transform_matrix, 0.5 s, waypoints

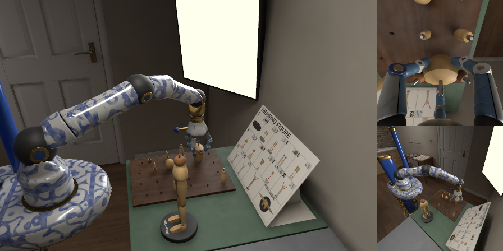R 593 312 78, 0 0 -100, 50 86 0, 52, tips 0 -32 146, 30 16 146, -32 18 146. Base. Camera 334 -773 828, 18 85 -49, 98 -21 -2
matrix: -0.864 0.503 0.002 0.593 0.503 0.864 -0.004 0.312 -0.004 -0.003 -1.000 0.078; gripper: 0.052; thumb: 0.000 -0.032 0.146; index: 0.030 0.016 0.146; middle: -0.032 0.018 0.146
base: 0.000 0.000 0.000

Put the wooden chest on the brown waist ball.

matrix: -0.864 0.503 0.002 0.584 0.503 0.864 -0.004 0.290 -0.004 -0.002 -1.000 0.121; gripper: 0.037; thumb: 0.000 -0.019 0.142; index: 0.012 0.009 0.140; middle: -0.011 0.007 0.139
